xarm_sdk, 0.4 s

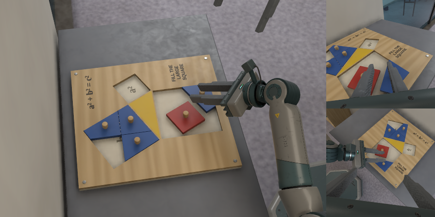R 432 -311 1083, 35 25 -90, 53 -85 -3, 128. L 541 -244 869, 62 -58 -53, -68 -73 0, 36. Camera 825 565 1955, -13 -58 -81, -98 21 0
right.set_servo_cartesian([432.3, -311.4, 1083.2, -178.3, -25.7, 31.6])
right.set_gripper_position(850)
left.set_servo_cartesian([541.2, -244.4, 869.0, -179.9, -57.7, -43.0])
left.set_gripper_position(240)

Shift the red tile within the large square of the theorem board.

right.set_servo_cartesian([432.5, -310.9, 1083.3, -178.4, -25.7, 31.6])
left.set_servo_cartesian([572.8, -198.2, 866.4, -180.1, -56.5, -43.3])
